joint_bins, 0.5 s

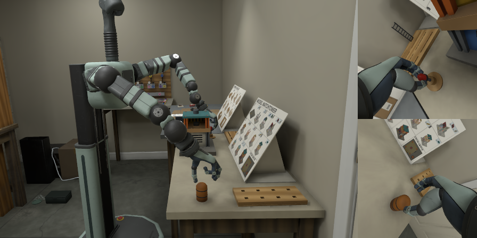R joints 103 58 37 62 11 -30 -86, 568 -466 879, 0 2 -100, 90 44 1, 52, tips 12 7 105, 20 72 105, 5 71 105, -9 34 55. L joints 114 45 29 107 19 23 -45, 524 270 860, -1 0 -100, -100 8 1, 15, tips 13 -25 105, 20 -53 106, 5 -52 105, -8 -34 56. Torso joints 764. Base. Camera 663 -1297 1267, -20 95 -22, 98 20 -4

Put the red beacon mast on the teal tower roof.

128 128 128 128 128 128 128 165 128 128 128 128 128 128 128 128 128 128 128 128 128 128 128 128 128 128 128 0 128 126 128 128 129 128 128 128 128 128 128 126 128 128 128 128
